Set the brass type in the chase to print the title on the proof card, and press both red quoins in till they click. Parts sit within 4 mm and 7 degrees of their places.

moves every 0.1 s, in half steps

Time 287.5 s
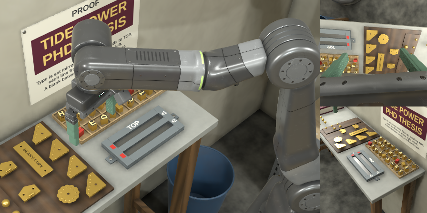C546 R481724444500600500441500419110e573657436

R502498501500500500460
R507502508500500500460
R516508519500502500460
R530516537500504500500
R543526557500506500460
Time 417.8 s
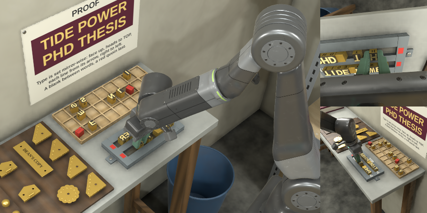C546 R508785485488598512429500430015e570658449

hold
hold
hold
R502498501500500500513
hold
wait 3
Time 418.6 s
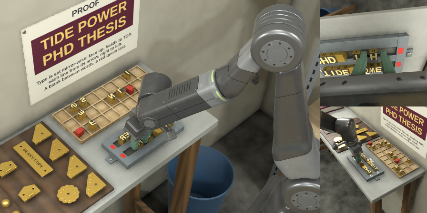C546 R508785485488598512429500430028e570659449

R503500500
R503492500
R501474498
R495468504500498500500
R484478511498498499500
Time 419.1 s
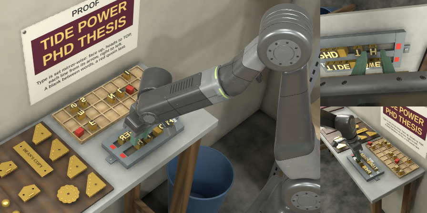C546 R507780485488598512429500430028e573657448

R464488521498496496500
R443490533495494494500
R425490544493492492500
R413496553493492492500
R407498555493490492500
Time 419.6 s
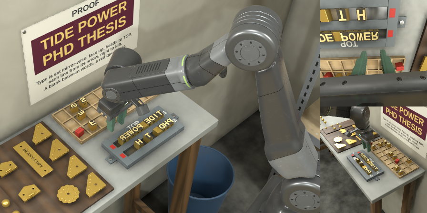C546 R489778496493600506434500425028e560664455

R407500555493490492500
R412502554493492492500
R420506550494492495500
R436506539495494496500
R455506527497496498500
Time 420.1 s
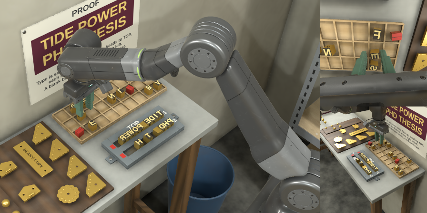C546 R467780509500600500439500421028e541680465

R475502514
R492500504500498500500
hold
R503498500
hold
R503504500
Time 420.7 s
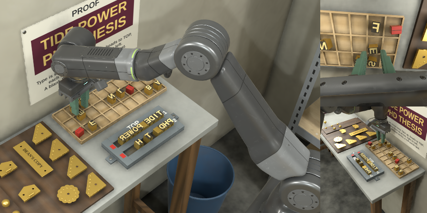C546 R465780510500600500440500420028e538683466

R501518498
R501524498
R501520498
R503512500
hold
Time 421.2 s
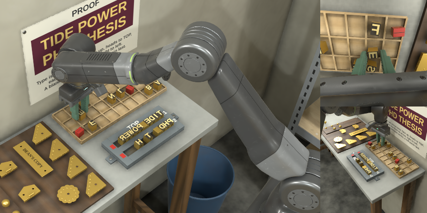C546 R465785510500600500440500420028e536685467

hold
R503498500
hold
R503498500500500500472
hold
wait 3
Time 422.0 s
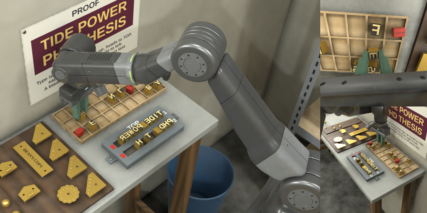C546 R465785510500600500440500420020e536685467

hold
R501486498
R501466498
R508456496500494500500
R518464489500482500500
R535476476500466500500
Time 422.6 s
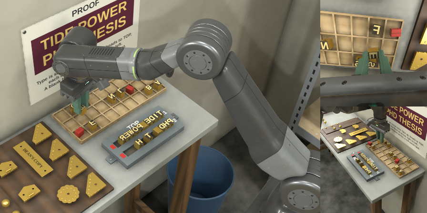C546 R467778509500600500445500416020e539681465

R554484461500446500500
R571488448500428500500
R583492439500416500500
R588496436500410500500
R588498436500410500500
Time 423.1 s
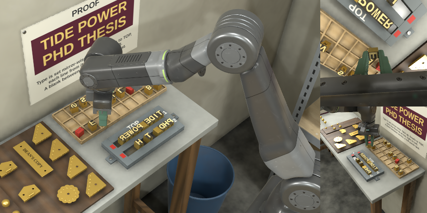C546 R485776495500600500508500400020e554668457

R584502438498414499500
R577506443498420499500
R563508455500434500500
R544508468500454500500
R525506484500476500500
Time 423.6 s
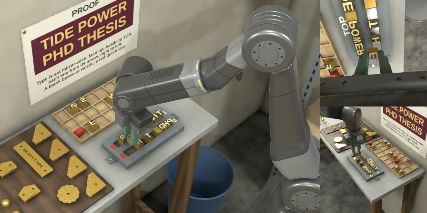C546 R503778482500600500567500426020e567660450

R510502493500490500500
hold
hold
hold
R502512501
R503526500
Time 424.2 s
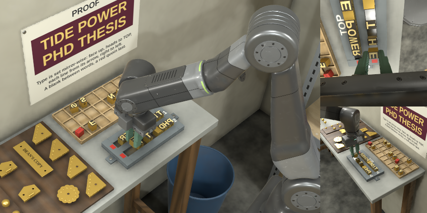C546 R504779481500600500570500429020e567660450

R503530500
R503524500
R505514504
R508506506
R514500511
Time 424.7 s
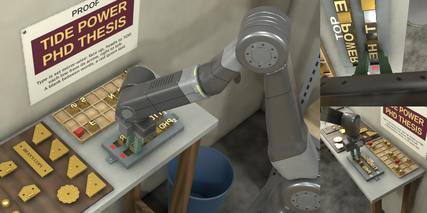C546 R505785481500600500570500429020e564662451

R518500516
R521498518
R523498520
R523498520
R521498518
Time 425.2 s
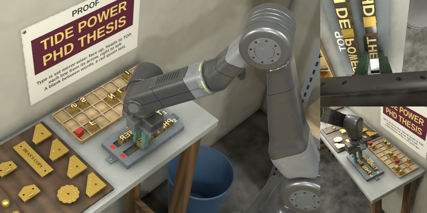C546 R510785486499600500570500429020e566661453

R518498513
R511500508
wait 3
R503498500500500500510
hold
hold
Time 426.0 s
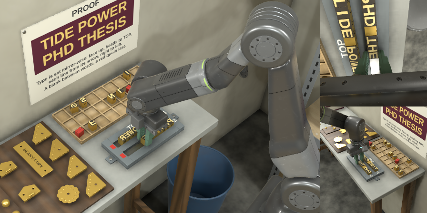C546 R512785488500600500570500429020e567660454

hold
hold
hold
R500490500
R500476500
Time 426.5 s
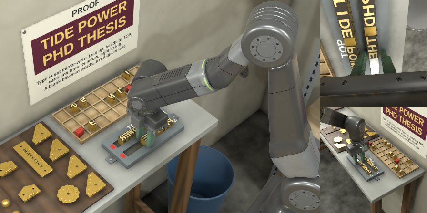C546 R512785488500600500570500429030e567660454

R495468504
R483474512500502503500
R461484529500506507500
R437488545502510511500
R416490559504510515500
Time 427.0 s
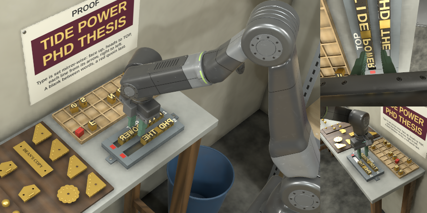C546 R504779494495600500567503426030e566661455

R404494568504512518500
R398498574504514518500
R397500575504514518500
R402500572504512518500
R411502566505512516500
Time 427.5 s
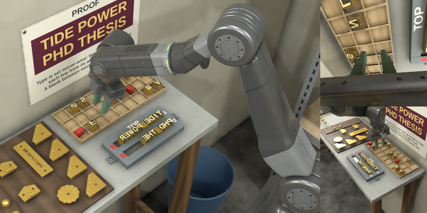C546 R477778513480598505557515419030e552671465

R429502552505510514500
R449500535504506511500
R473496520502504507500
R491496508
hold
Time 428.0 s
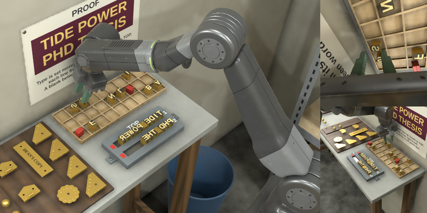C546 R465779522474596509551521417030e546677469

hold
R502514497502498501500
R502528497
R502530497500498500500
R503522500
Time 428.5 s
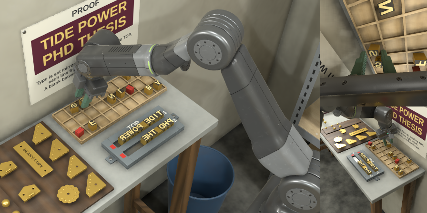C546 R465784522473596509552522417030e544678470

R503510500
hold
hold
R503498500500500500470
hold
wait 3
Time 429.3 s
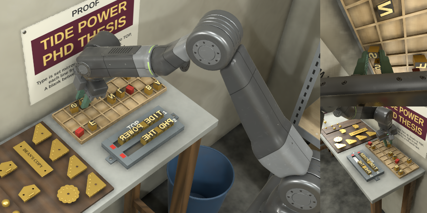C546 R465785522473596509552522417020e544679470

hold
R500498500
R500478500
R504458498
R514458488500498500500
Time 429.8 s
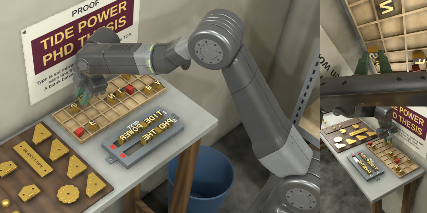C546 R465781522473596509552522417020e546677469

R528474476497496498500
R548484459494494495500
R569486441492490494500
R585490426490488493500
R594496420489486492500
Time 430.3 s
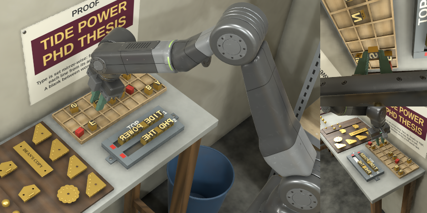C546 R479776509477597502558515420020e556668463

R597498417487486490500
R597500417488486489500
R590504422490486490500
R580508433492488491500
R559510451493492492500
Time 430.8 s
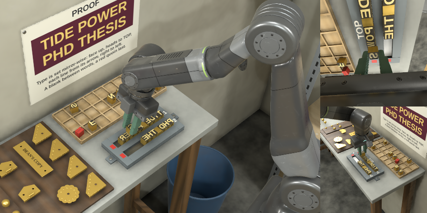C546 R503777489485598491568503427020e571659455

R538508469494496495500
R518504486497498498500
R508500496
hold
hold
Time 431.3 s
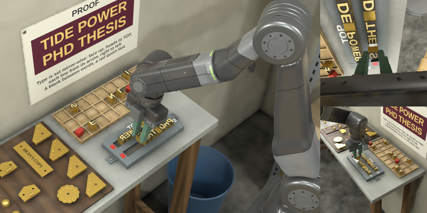C546 R508778485488598488570500429020e573658454

R501514498
R501526498
R501528498
R503522500
R505516504
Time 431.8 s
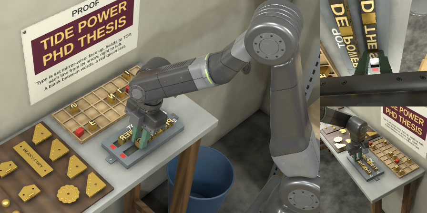C546 R508785484488598488570500429020e569660455

R506508505
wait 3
R503502500500500500510
R503502500500500500504
R503492500
R503478500
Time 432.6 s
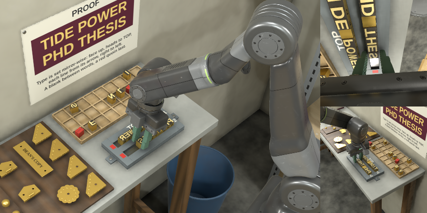C546 R509785485488598488570500429030e569660455

R498468509500504500500
R498474523500514500500
R493482550500530500500
R487486578501550498500
R483490600501564498500
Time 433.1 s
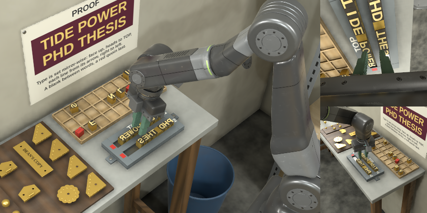C546 R507779495486599491553500415024e571660458

R480496614500574500500
R479498622500578500500
R480500624501580498500
R481498626503580500500
R481498626503580500500
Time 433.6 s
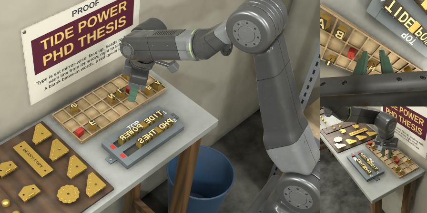C546 R501778528484599502484500401024e563667472

R482502618500578500500
R483508607500572500500
R487508588503558500500
R493504560503540500500
R496500532500522500500
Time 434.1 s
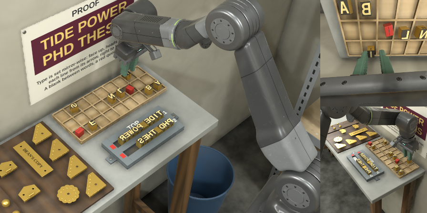C546 R497780553489599511433500426024e555677484

hold
hold
R501498498502500501500
hold
hold
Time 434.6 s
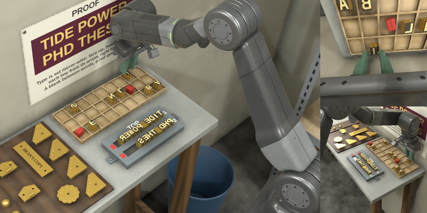C546 R497780555489599511430500429024e555678485

R500510497
R500522497
R501524498
R501518498
hold
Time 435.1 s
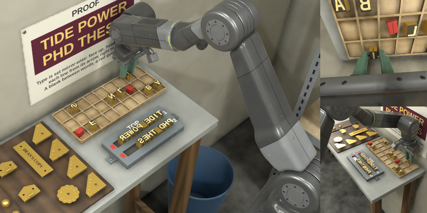C546 R497784555489599511430500429024e554679486

R501502498
hold
hold
R501498498500500500476
hold
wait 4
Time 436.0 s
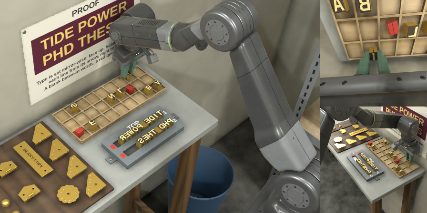C546 R497785555489599511430500429015e553679487

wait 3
R501496498
R506494495
R514494488
R517498488
R510502493
hold
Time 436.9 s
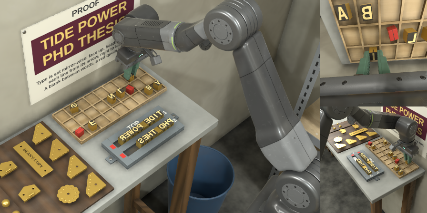C546 R499785553489599511430500429015e555678485

hold
hold
R501498498500500500510
R501498498500500500507
hold
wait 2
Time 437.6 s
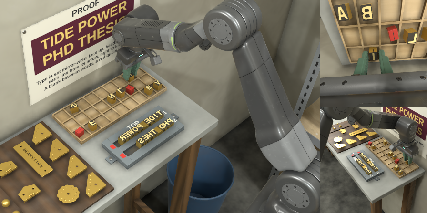C546 R499785553489599511430500429022e555678485

hold
R501490498
R501474498
R501470498
R501482498
hold
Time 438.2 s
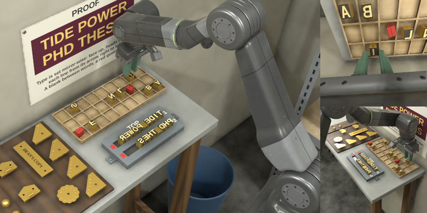C546 R499781553489599511430500429022e556676484

hold
hold
R501498498500510500506
R501498498497522500500
R501498498494540501500
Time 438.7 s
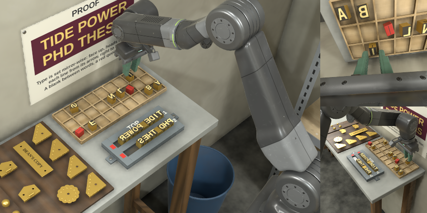C546 R499780553490599511422499437022e556676484

R502498497492558501500
R505498494490570503500
R504498491491576506500
R507496490490580507500
R508496489491582508500
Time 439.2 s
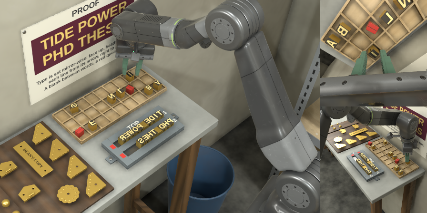C546 R500780552492599508400492500028e556677484

R506496492494582508500
R502496494496580509500
R497496500496574509500
R494496505497564510500
R491498508500548507500
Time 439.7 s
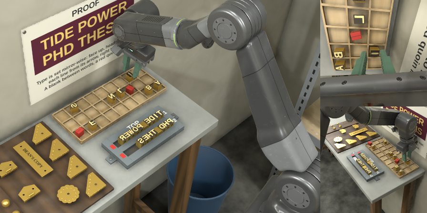C546 R499780552489599510422485561028e557675483

R492498507499532504500
R496498502500516503500
hold
hold
hold
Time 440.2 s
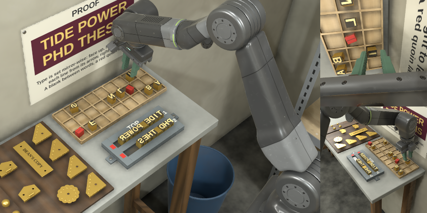C546 R498780552489599511430484569028e556676483

R502512501
R502526501
R502528501
R501520498
hold
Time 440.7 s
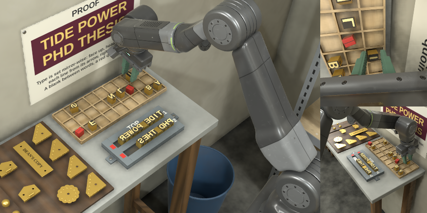C546 R498785553489599511429484569028e555678485

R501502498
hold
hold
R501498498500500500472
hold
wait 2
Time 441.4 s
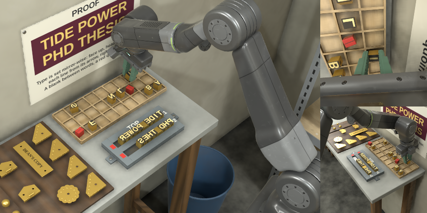C546 R498785553489599511429484569020e554678485

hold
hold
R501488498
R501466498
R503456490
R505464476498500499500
